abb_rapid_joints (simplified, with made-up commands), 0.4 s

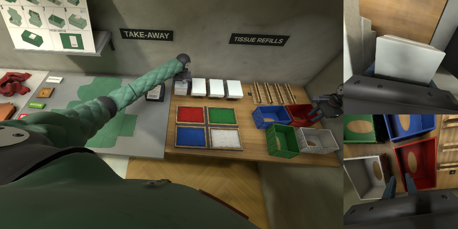R joints 25 48 -22 86 52 -95 81, 763 -571 121, 0 0 -100, 94 34 0, 26. L joints 38 24 -45 78 41 -92 46, 840 178 32, 0 0 -100, -21 98 0, 82. Torso joints 931. Base. Camera 131 17 825, 50 16 -85, 30 -95 0
T_ROB_R: MoveAbsJ [24.9,48.5,-21.8,86.2,52.1,-95.0,81.4], v10, fine, tool0;
T_ROB_R: g_MoveTo 25.8;
T_ROB_L: MoveAbsJ [37.9,24.0,-45.5,78.5,41.4,-92.5,45.9], v10, fine, tool0;
T_ROB_L: g_MoveTo 82.1;
Set_torso [930.8];
Set_base [0.0,0.0,0.0];

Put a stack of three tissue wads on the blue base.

T_ROB_R: MoveAbsJ [24.9,48.5,-21.8,86.3,52.2,-95.0,81.4], v10, fine, tool0;
T_ROB_L: MoveAbsJ [40.5,26.6,-46.3,84.9,45.3,-97.4,39.6], v200, fine, tool0;
T_ROB_L: g_MoveTo 80.0;
